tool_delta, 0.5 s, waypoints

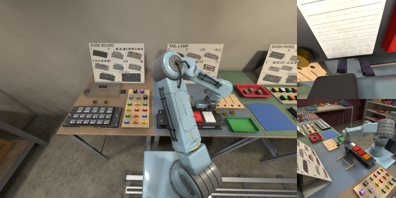R 356 545 378, -1 100 0, -100 -1 -6, 24. Base. Camera 575, 0 76 66, 100 0 0

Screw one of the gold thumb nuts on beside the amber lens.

R501518411500500468490 B500500500
